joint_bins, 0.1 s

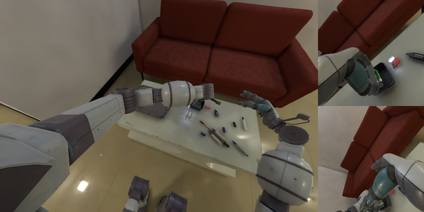R joints 38 20 15 103 75 -53 48, 757 -304 279, 35 93 -9, 89 -36 -27, 119, tips 21 -14 152, 30 130 154, 6 130 155. L joints 87 13 -74 80 17 -73 59, 818 -96 85, 2 12 -99, -99 13 0, 60, tips 23 -17 153, 30 -98 155, 6 -98 154. Torso joints 281. Camera 243 24 767, 51 19 -84, 35 -94 0

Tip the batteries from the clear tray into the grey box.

128 128 128 128 128 128 128 255 128 128 128 128 128 128 128 128 128 130 125 126 126 125 123 126 97 128 128 128 128 128 128 128 128 128 128
